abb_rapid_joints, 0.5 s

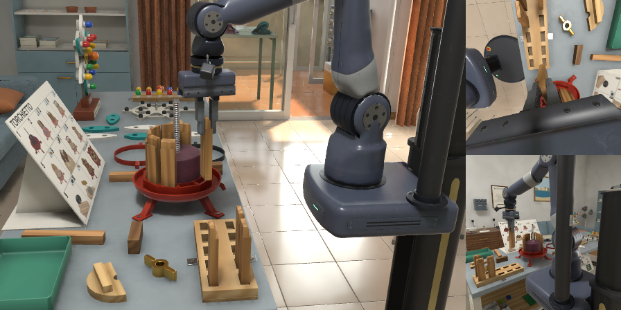R joints -15 18 91 0 71 91, 437 100 266, 0 1 -100, 97 23 0, 15. Torso joints 517. Base. Camera 517 1128 587, -12 -93 -35, -99 12 2
MoveAbsJ [-14.6,17.7,91.5,0.4,70.8,91.2], vmax, fine, tool0;
g_MoveTo 15.2;
Set_torso [517.0];
Set_base [0.0,0.0,0.0];

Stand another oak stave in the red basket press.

MoveAbsJ [5.9,14.2,89.6,-0.3,76.5,58.2], vmax, fine, tool0;
g_MoveTo 0.2;
